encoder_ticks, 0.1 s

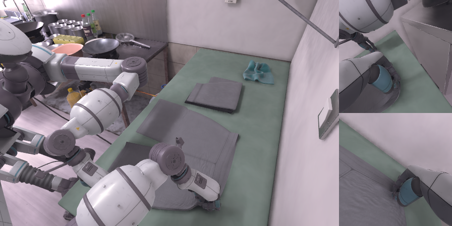R joints 111 53 -73 100 -133 81 -112, 861 -314 21, 1 -1 -100, 92 -38 1, 0, tips 23 54 149, 30 71 153, 6 70 151. L joints 124 0 -93 119 48 -93 97, 497 -293 19, 1 -1 -100, -93 38 -2, 0, tips 22 -53 150, 29 -71 153, 6 -70 151. Torso joints 269. Base. Camera 785 -590 697, -6 73 -68, 100 3 -5
3315,2652,1213,3182,533,2973,776,0,23,54,149,30,71,153,6,70,151,3459,2048,988,3402,2600,991,3148,0,22,-53,150,29,-71,153,6,-70,151,269,0,0,2048

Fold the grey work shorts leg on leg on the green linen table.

3314,2652,1213,3183,534,2973,776,0,25,76,139,29,53,145,7,65,150,3459,2049,987,3400,2598,994,3146,0,26,-76,139,29,-53,146,6,-65,150,269,0,0,2048
